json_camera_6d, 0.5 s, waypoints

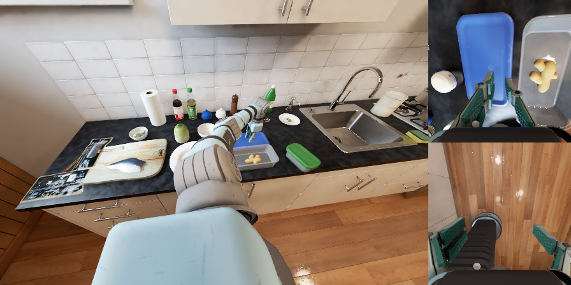R 557 468 162, 0 71 71, 14 70 -70, 120. L 211 -29 830, 0 59 81, 14 80 -59, 21. Camera 658, 0 -71 -71
{"right": {"position": [0.557, 0.468, 0.162], "rotation": [0.990, -0.099, 0.101, 0.142, 0.700, -0.700], "gripper": 0.120}, "left": {"position": [0.211, -0.029, 0.830], "rotation": [0.990, -0.118, 0.083, 0.144, 0.798, -0.585], "gripper": 0.021}}

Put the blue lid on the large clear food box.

{"right": {"position": [0.557, 0.468, 0.163], "rotation": [0.990, -0.099, 0.101, 0.142, 0.700, -0.700], "gripper": 0.120}, "left": {"position": [0.204, -0.025, 0.833], "rotation": [0.990, -0.108, 0.092, 0.141, 0.798, -0.586], "gripper": 0.021}}
